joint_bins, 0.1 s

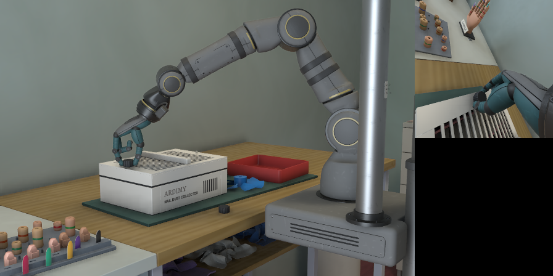R joints -18 23 23 96 -22 27 18, 474 317 122, -1 -1 -100, 83 56 -2, 10, tips 13 23 104, 13 56 105, 5 36 56. Torso joints 458. Base. Camera -518 1225 385, 63 -76 -15, -77 -63 -1

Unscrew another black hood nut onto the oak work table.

144 145 150 116 133 144 84 0 128 128 128 128 128 128 128 128 128 128 128 128 128
